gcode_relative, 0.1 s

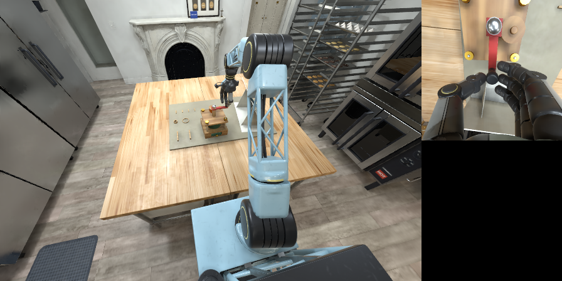R 845 -127 1175, 0 1 -100, 100 1 0, 24, tips 0 -24 176, 30 19 178, 0 24 179, -30 19 177. Base. Camera 15 186 1792, 62 -14 -77, -22 -98 0

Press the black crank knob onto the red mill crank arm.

G91 G1 X0.0 Y0.0 Z0.0 A0.0 B0.0 C0.0 S9.1
M100 (thumb) 0.0 -2.4 0.9
M100 (index) 0.0 -1.2 0.0
M100 (middle) 0.0 4.3 1.7
